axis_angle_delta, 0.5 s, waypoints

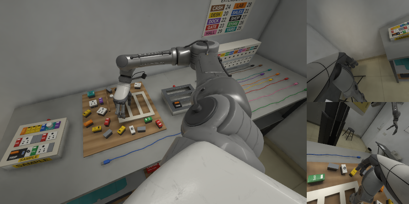R 494 -340 110, -1 2 -100, -33 94 2, 75, tips 11 6 134, 26 96 136, 7 97 135, -11 43 71. L 406 562 310, 0 0 -100, -100 0 0, 104, tips 9 10 133, 25 -112 135, 6 -113 135, -11 -113 131. Base. Head -52 46. Camera 102 -64 642, 42 -55 -72, -79 -61 0

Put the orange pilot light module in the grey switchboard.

right position: 14.5 14.7 -2.0; rotation: -0.04 -0.03 -1.00 22.6; gripper: 7.5; thumb: 0.0 0.1 0.1; index: 0.0 0.0 0.0; middle: 0.0 0.0 0.0; ring: 0.0 0.0 0.0
left position: 0.0 0.1 -0.1
base: 0.0 0.0 0.0
head: 0.1 0.0
